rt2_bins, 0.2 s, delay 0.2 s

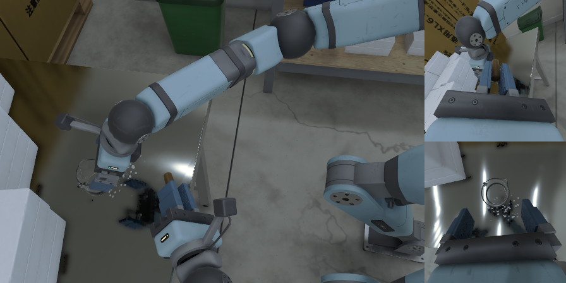R 789 58 856, 52 10 -85, 19 -98 0, 91. L 609 140 955, 49 -86 -13, -62 -23 -75, 16. Camera 475 363 1550, 13 -48 -87, -98 -17 -5

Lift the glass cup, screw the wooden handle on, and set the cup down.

0 141 130 108 128 128 128 20 128 128 128 128 128 128 225
